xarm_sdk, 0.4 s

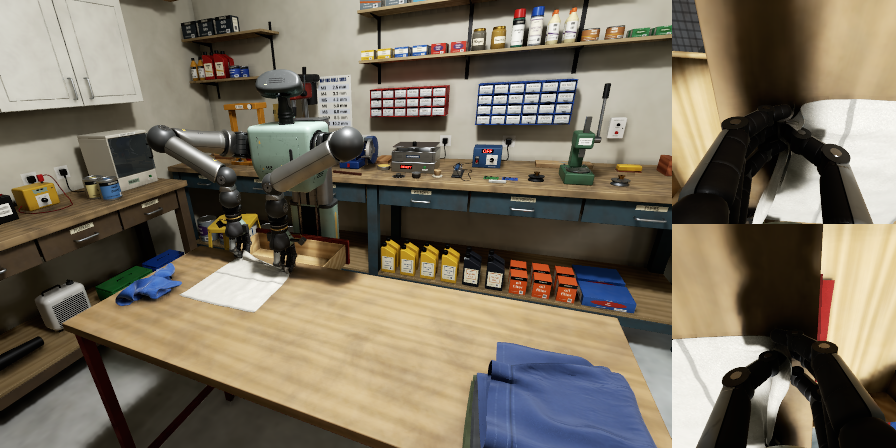R 365 -74 860, -2 0 -100, -100 -1 2, 0, tips 0 -4 145, 23 -5 144, 0 10 149, -23 -5 144. L 403 154 859, -2 -1 -100, 100 0 -2, 0, tips 0 5 142, 23 -1 144, 0 -12 148, -23 -2 144. Base. Camera 1318 817 1463, -83 -41 -37, -42 91 -5
right.set_servo_cartesian([365.4, -73.8, 860.3, 178.7, 0.2, -89.5])
right.set_gripper_position(0)
right.move_thumb(0.0, -4.3, 144.9)
right.move_index(23.0, -5.1, 144.0)
right.move_middle(0.0, 10.5, 149.1)
right.move_ring(-23.0, -4.6, 144.1)
left.set_servo_cartesian([403.2, 153.8, 859.5, -179.0, 0.3, 89.9])
left.set_gripper_position(0)
left.move_thumb(0.0, 4.9, 142.5)
left.move_index(23.0, -1.3, 144.1)
left.move_middle(0.0, -12.0, 147.7)
left.move_ring(-23.0, -1.7, 144.0)
base.move(0.0, 0.0, 0.0)

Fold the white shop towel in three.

right.set_servo_cartesian([357.2, -73.9, 859.2, 178.4, 0.2, -89.5])
right.move_thumb(0.0, -9.6, 144.6)
right.move_index(23.0, 7.9, 146.2)
right.move_middle(0.0, 6.6, 146.0)
right.move_ring(-23.0, 8.3, 146.4)
left.set_servo_cartesian([395.8, 154.2, 859.4, -178.7, 0.5, 89.8])
left.set_gripper_position(79)
left.move_thumb(0.0, 15.7, 145.0)
left.move_index(23.0, -13.1, 146.6)
left.move_middle(0.0, -13.4, 146.4)
left.move_ring(-23.0, -13.5, 146.6)
base.move(-0.1, 0.0, 0.0)
